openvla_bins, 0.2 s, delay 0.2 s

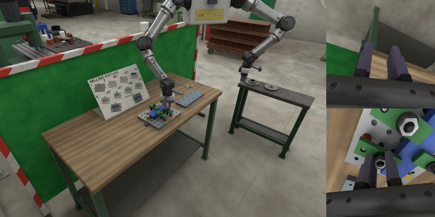R 29 -11 1367, 1 83 56, -100 0 2, 18. L 640 -236 1566, 1 82 57, -45 51 -73, 28. Base. Camera 1739, -1 -82 -57

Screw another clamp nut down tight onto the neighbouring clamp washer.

128 128 128 129 199 176 0 128 128 128 128 128 128 76 128 128 128
